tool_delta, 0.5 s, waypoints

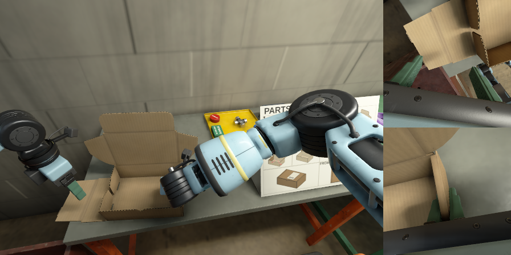R -34 525 330, -3 83 55, 100 1 5, 9. L -339 439 266, 6 100 -1, 86 -6 -52, 87. Base. Head -10 40. Camera 552, 0 64 77, 100 0 0

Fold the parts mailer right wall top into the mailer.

R499500504500502500498 L496453546483507432495 B500500500 E501500
